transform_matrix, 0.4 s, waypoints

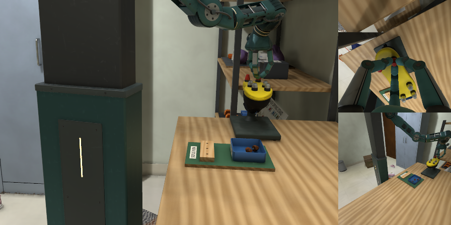R 486 -368 1013, 7 -7 -100, -68 -73 1, 8, tips 0 -14 152, 10 6 152, -10 6 152. Base. Camera -880 -432 1207, 93 28 -25, 29 -96 1
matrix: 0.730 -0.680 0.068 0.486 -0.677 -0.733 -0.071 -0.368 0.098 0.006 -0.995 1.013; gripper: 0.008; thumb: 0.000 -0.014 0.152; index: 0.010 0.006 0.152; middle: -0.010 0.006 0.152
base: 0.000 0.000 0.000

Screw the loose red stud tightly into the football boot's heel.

matrix: -0.071 -0.995 0.076 0.486 -0.995 0.066 -0.072 -0.368 0.066 -0.080 -0.995 1.013; gripper: 0.000; thumb: 0.000 -0.004 0.147; index: -0.003 -0.001 0.145; middle: 0.002 -0.001 0.145
